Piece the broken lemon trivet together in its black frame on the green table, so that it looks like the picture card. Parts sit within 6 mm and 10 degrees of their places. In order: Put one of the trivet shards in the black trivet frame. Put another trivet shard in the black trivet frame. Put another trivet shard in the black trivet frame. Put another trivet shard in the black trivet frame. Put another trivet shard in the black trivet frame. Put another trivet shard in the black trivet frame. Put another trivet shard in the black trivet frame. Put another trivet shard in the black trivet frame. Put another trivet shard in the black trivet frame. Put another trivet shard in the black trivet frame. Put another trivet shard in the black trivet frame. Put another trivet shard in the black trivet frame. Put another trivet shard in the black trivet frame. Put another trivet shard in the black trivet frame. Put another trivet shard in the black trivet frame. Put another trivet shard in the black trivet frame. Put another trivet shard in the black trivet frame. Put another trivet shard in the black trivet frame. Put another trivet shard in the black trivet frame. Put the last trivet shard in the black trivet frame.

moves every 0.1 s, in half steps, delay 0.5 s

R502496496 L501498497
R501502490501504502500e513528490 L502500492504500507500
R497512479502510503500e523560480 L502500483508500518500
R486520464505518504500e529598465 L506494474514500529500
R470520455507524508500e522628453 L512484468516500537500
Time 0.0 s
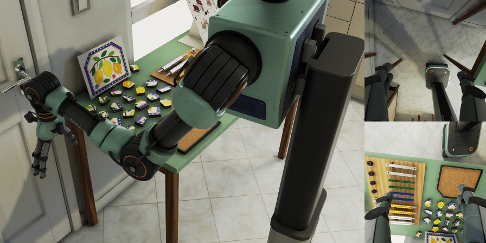C538 R539716626500600500452500412126t500425646i512574647m488574647e604617605 L410716485500600500548500588126t500575645i512426647m488426647e477680448

R448516449509530511500 L520472466518502540500
R426506447510534513500 L527456466520504544500
R409496446511540515500 L533442470519506546500
R399480444510544517500 L542426474520508544500
R400468446508544518500 L550416479519510542500
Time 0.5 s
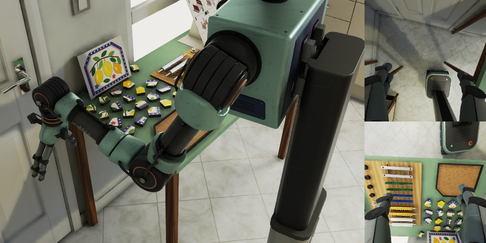C538 R536720621498600502443500418126t500425646i512574647m488574647e609628601 L410715482484599507548501588126t500575645i512426647m488426647e483684443

R414460450506540515500 L550420483518510536500
R437464462502532512500 L541436488515508526500
R468478479501516506500 L522464494
L508488498502500503500
R502500499500500500500
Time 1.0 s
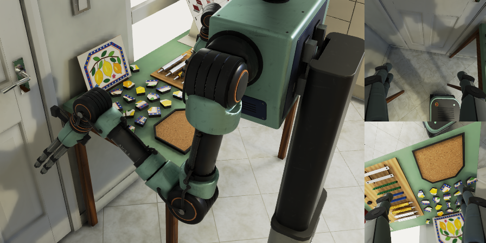C538 R517720609488599512421497439126t500425646i512574647m488574647e601667582 L417702475451584523551506586126t500575645i512426647m488426647e505691425

L501500502
R503500498
hold
hold
hold
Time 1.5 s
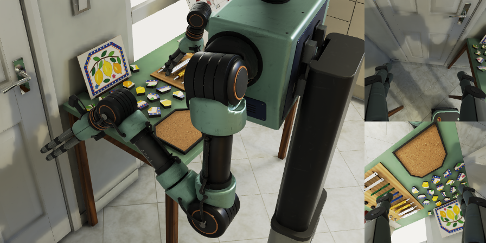C538 R502713601483597518409491458126t500425646i512574647m488574647e585681569 L424689473437570534554507584126t500575645i512426647m488426647e516691416

hold
hold
hold
hold
B500499501
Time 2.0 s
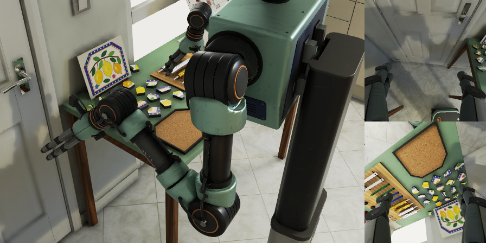C538 R503713601483597517409491458126t500425646i512574647m488574647e585681569 L424689473437570534554508584126t500575645i512426647m488426647e517691417

B497496505
B494491511
B490486518
B486480526
R508498502 B482474533
B479468540
B476463545
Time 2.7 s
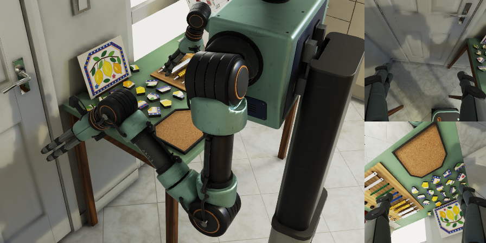C538 R502713601483597517410491458126t500425646i512574647m488574647e585681570 L425689473437570533553507585126t500575645i512426647m488426647e518691417

B474459551
B471454557
B469450562
B466446567
B465443570
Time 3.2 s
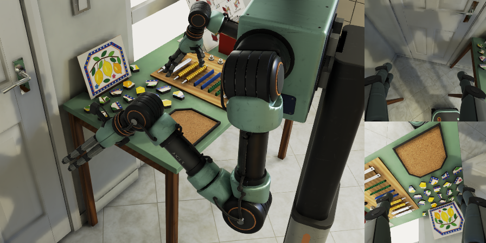C538 R502713602481597515415491447126t500425646i512574647m488574647e588681579 L440689465433570526542507590126t500575645i512426647m488426647e536691420

B464442571
B463440574
B463439576
B462437578
B462436578
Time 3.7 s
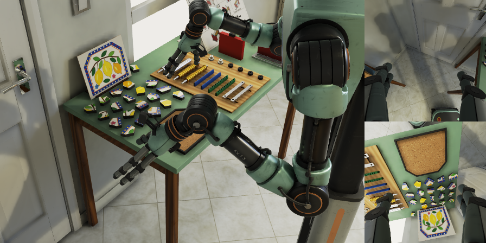C538 R500713602478597511428492431126t500425646i512574647m488574647e589681599 L467689456430570512524507597126t500575645i512426647m488426647e573691432

B462438576
B463439575
B463440575
B464442572
B465444569
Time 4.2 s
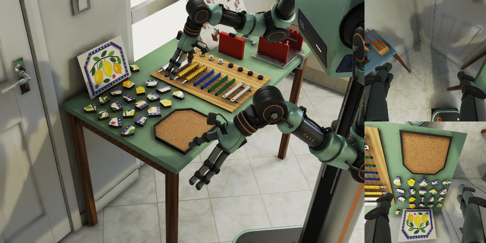C538 R498713602476597504452491413126t500425646i512574647m488574647e584681623 L511689453429570490493507599126t500575645i512426647m488426647e615691459

B469449563
B470451560
B472455556
B475461549
B478467543
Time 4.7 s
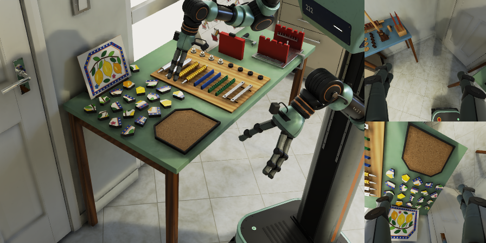C538 R495713603476597497478491403126t500425646i512574647m488574647e572681646 L549689462435570471466507594126t500575645i512426647m488426647e648691497

B480471538
B484477530
B487481523
B491487516
B495493509
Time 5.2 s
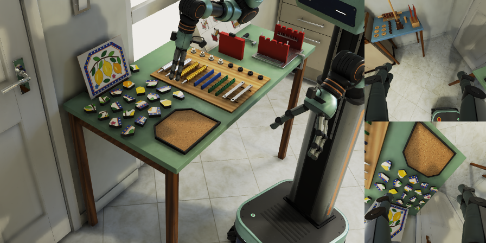C538 R493713602477597492499491400126t500425646i512574647m488574647e559681661 L575689477442570458447508585126t500575645i512426647m488426647e665691532

R502498496
hold
hold
hold
hold
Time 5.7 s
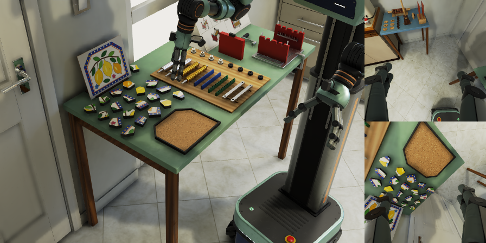C538 R493713602478597490508491401126t500425646i512574647m488574647e552681667 L586689484447570452440508579126t500575645i512426647m488426647e671691550

hold
hold
hold
hold
R502502499 L502502499
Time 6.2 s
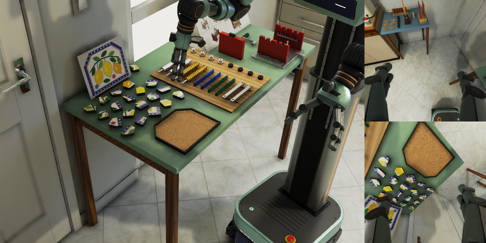C538 R493713601478597490508491401126t500425646i512574647m488574647e552681667 L586689483447570453439507579126t500575645i512426647m488426647e671691551

R503514501e500516500 L503514501e500516500
R504530502e500534500 L504532502e500534500
R504544502e502546499 L504544502e501544502
R501548502e503544498 L501546502e502542503
R500548500e503544498 L502548499e502542503
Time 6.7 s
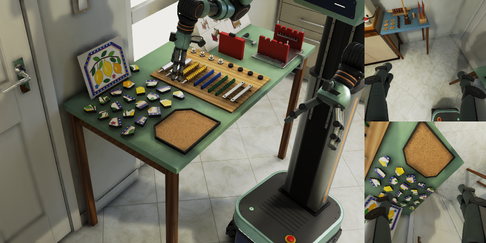C538 R493713601478597490508491401126t500425646i512574647m488574647e552681667 L586689484447570453439508579126t500575645i512426647m488426647e671691551

R502538499e499542498 L503540501e499542498
R503522501e493534499 L503524501e493538492
R503506501 L503508501
hold
hold
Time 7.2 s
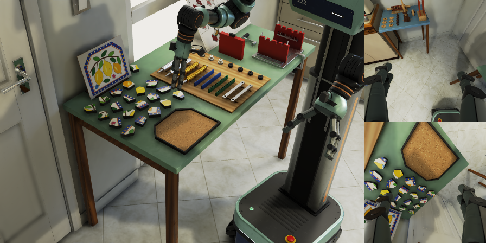C538 R493724601478597490508491401126t500425646i512574647m488574647e552690667 L586699484447570453439508579126t500575645i512426647m488426647e672699552

hold
hold
R486504515503508501500
R468508529505518502500
R453512543506528503500
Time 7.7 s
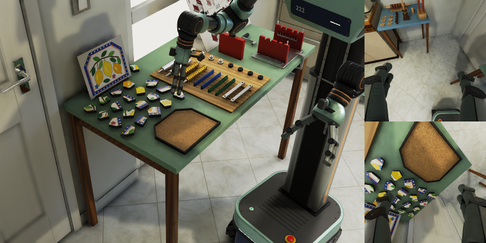C538 R493728601478597490508491401126t500425646i512574647m488574647e551696667 L586704484447570452439508579126t500575645i512426647m488426647e671706551

R442512556508534507500
R432508566509538508500
R428504575510542510500
R428500580510544510500
R427496583510544513500
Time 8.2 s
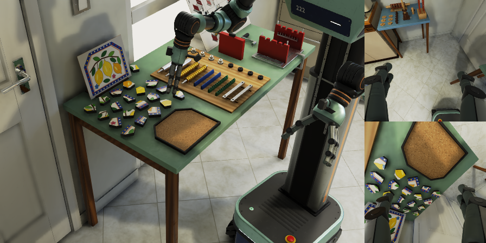C538 R488730605476597494499494400126t500425646i512574647m488574647e550695669 L586704484447570453439508579126t500575645i512426647m488426647e671706551

R434492579508540514500
R442488577508536514500
R453486563507530512500
R464486550503524510500
R483490526501514506500
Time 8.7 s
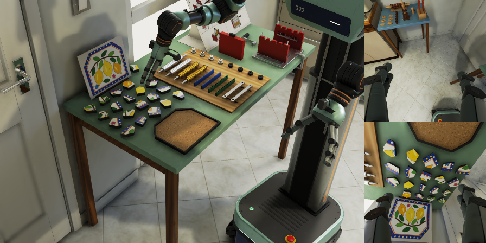C538 R471732623471595511466501406126t500425646i512574647m488574647e541688674 L586704484447570453439508579126t500575645i512426647m488426647e671706551

R498496508
hold
hold
hold
hold
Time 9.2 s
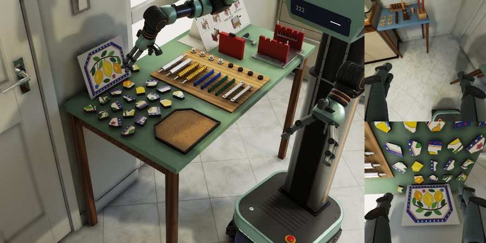C538 R455729642467590527438500422126t500425646i512574647m488574647e535681678 L586704484447570453439508579126t500575645i512426647m488426647e671706551

hold
R504496500
hold
R503496498
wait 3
R502516508492510498500t500508500i500492500m500492500
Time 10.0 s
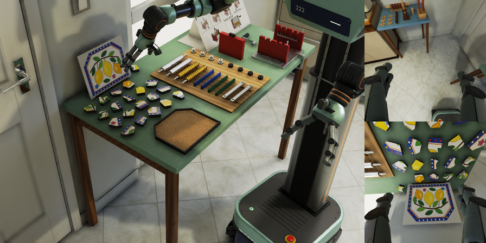C538 R455729642466590527437500422126t500425646i512574647m488574647e535680678 L586704484447570453439508579126t500575645i512426647m488426647e671706551

R502540515483524494500t500512500i500488500m500488500
R502564524473538490500t500511500i500489500m500489500
R500580528466550485500t500509499i500490499m500490499
R499582531464558481500t500507500i500489500m500489500
R498578529468560479500t500506500i500489500m500489500
R498570524473552481500t500506500i500488500m500488500
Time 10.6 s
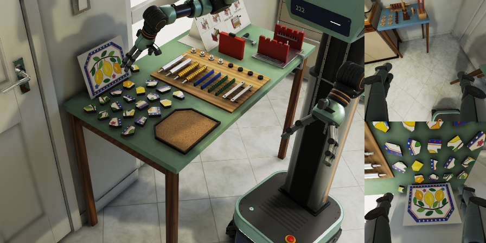C538 R455730642468591526435499424126t500427646i512572647m488572647e535680679 L586704484447570453439508579126t500575645i512426647m488426647e671706551

R502562520481542483500t500507500i500489500m500489500
R503550514490524490500t500507500i500490500m500490500
R503540510t500508500i500495500m500495500
R504520507t500508500i500496500m500496500
R504504502t500509500
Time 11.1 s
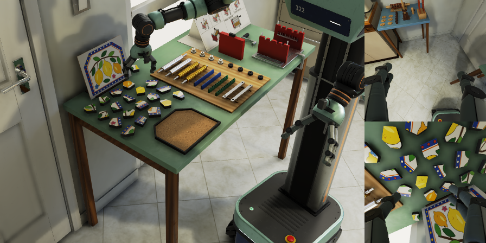C538 R455749649488599511409494458097t500441646i512555647m488555647e532680676 L586704484447570453439508579126t500575645i512426647m488426647e671706551

Rt500504500i500493500m500493500
Rt500499500i500499500m500499500
Rt500504500i500497500m500497500
Rt500502500i500502500m500502500
hold
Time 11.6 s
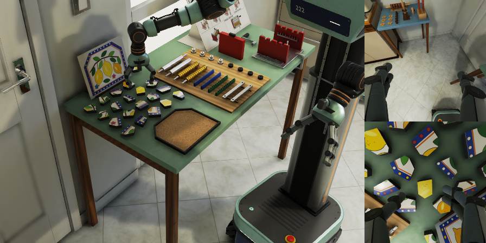C538 R455764653500600500402500483072t500452646i512542647m488542647e529681668 L586704484447570453439508579126t500575645i512426647m488426647e671706551

hold
R503512501t500504500i500495500m500495500
R503526501500502500500t500505500i500495500m500495500
R503532501i500495500m500495500
R503530501t500505500i500495500m500495500
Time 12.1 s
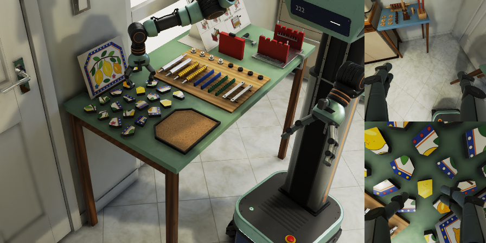C538 R455764653500600500402500482063t500458646i512538647m488538647e529681668 L586704484447570452439508579126t500575645i512426647m488426647e671706551

R502526499t500505500i500495500m500495500
R500518500t500505500i500495500m500495500
R503508501t500506500i500494500m500494500
Rt500506500i500494500m500494500
Rt500506500i500494500m500494500
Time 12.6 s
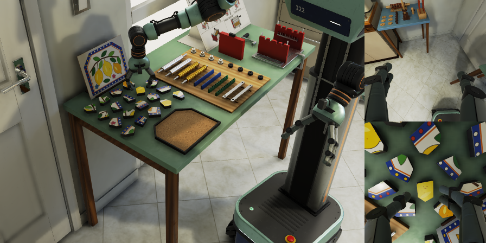C538 R455769653500600500401500483055t500462646i512535647m488535647e528682665 L586704484447570452439508579126t500575645i512426647m488426647e671706551

R503498501t500506500i500494500m500494500
Rt500506500i500494500m500494500
Rt500502499i500499499m500499499
Rt500506498i500496499m500496499
Rt500510497i500493498m500493498
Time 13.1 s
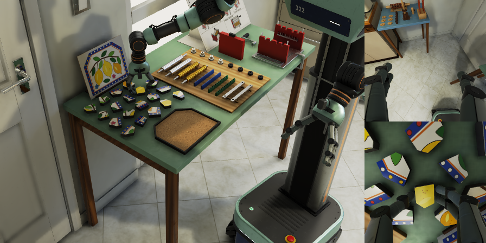C538 R455774653500600500401500483041t500470646i512528647m488528647e527682661 L586704484447570453439508579126t500575645i512426647m488426647e671706551

Rt500513496i500491497m500491497
Rt500512496
R503494501t500512496i500491497m500491497
R503478498i500491498
R506460494
R523450476500496500500
R541450454500486500500
R552466438500454500500
R557482431500422500500
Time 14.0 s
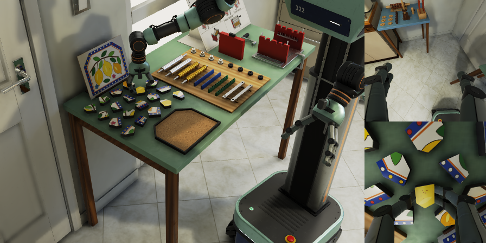C538 R455774653500600500401500483032t500475645i512524646m488524646e527682661 L586704484447570453439508579126t500575645i512426647m488426647e671706551

R565492417499410498500
R576496404499410498500
R582498401500414500500
R584498397500414500500
R584498397500412500500
